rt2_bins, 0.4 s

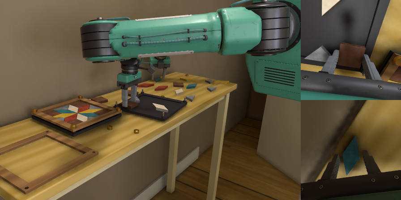R 787 -256 881, 20 -19 -96, -68 -74 1, 52. L 587 183 893, 0 0 -100, -21 98 0, 53. Base. Camera -171 976 1280, 60 -73 -33, -76 -64 4

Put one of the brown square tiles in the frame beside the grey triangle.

0 128 128 126 128 128 128 135 128 128 126 128 128 128 155 128 128 128
